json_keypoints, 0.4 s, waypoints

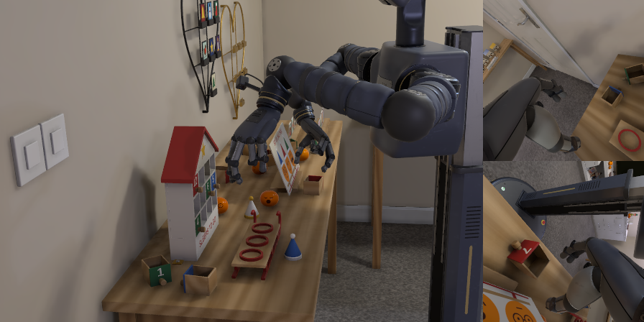R 267 -233 98, 39 47 -79, -89 40 -21, 72, tips 15 3 125, 24 90 126, 6 90 125, -10 40 66, -21 39 59. L 501 339 269, 0 0 -100, -71 -71 0, 72, tips 15 -3 124, 24 -90 125, 7 -90 125, -10 -40 66, -21 -39 59. Base. Camera 593 1575 667, -6 -96 -29, -100 7 -4
{"right": {"points": [220.2, -288.6, 193.4, 308.8, -251.2, 107.9, 226.2, -214.2, 88.7], "thumb": [15.3, 2.9, 124.6], "index": [24.1, 90.4, 125.5], "middle": [6.1, 90.3, 125.5], "ring": [-9.8, 40.0, 66.1], "little": [-21.5, 38.7, 59.4]}, "left": {"points": [500.9, 339.1, 388.7, 468.6, 306.3, 268.8, 533.2, 371.3, 268.6], "thumb": [14.7, -3.3, 124.2], "index": [24.0, -90.3, 125.4], "middle": [6.6, -89.8, 125.2], "ring": [-9.8, -40.3, 65.9], "little": [-21.1, -39.5, 59.5]}, "base": [0.0, 0.0, 0.000]}

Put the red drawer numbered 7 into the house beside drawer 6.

{"right": {"points": [201.4, -316.0, 170.3, 289.3, -279.2, 84.0, 206.8, -242.7, 64.8], "thumb": [15.4, 3.0, 124.6], "middle": [6.3, 90.7, 125.7], "ring": [-9.9, 40.8, 65.4], "little": [-21.1, 39.1, 59.4]}, "left": {"points": [501.3, 339.5, 388.3, 469.0, 306.7, 268.4, 533.6, 371.7, 268.3], "thumb": [14.8, -3.0, 124.3], "middle": [6.6, -89.9, 125.2], "ring": [-9.9, -40.2, 65.6], "little": [-20.8, -39.5, 59.5]}, "base": [-0.1, 0.0, 0.001]}
